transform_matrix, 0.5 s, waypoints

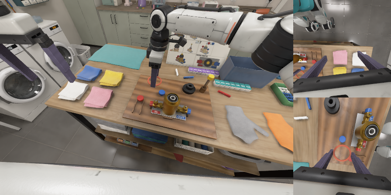R 547 -11 129, 1 3 -100, -99 17 -1, 75. L 387 341 261, 0 0 -100, 0 100 0, 128. Camera 145 5 488, 61 4 -79, 6 -100 0
right matrix: -0.171 -0.985 0.012 0.547 -0.985 0.171 0.029 -0.011 -0.031 -0.006 -1.000 0.129; gripper: 0.075
left matrix: -1.000 -0.001 0.002 0.387 -0.001 1.000 0.000 0.341 -0.002 0.000 -1.000 0.261; gripper: 0.128

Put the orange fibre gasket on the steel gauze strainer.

right matrix: 0.242 -0.970 -0.010 0.469 -0.970 -0.242 0.032 -0.072 -0.033 0.002 -0.999 0.156; gripper: 0.072
left matrix: -1.000 -0.003 0.003 0.387 -0.003 1.000 0.001 0.341 -0.003 0.001 -1.000 0.261
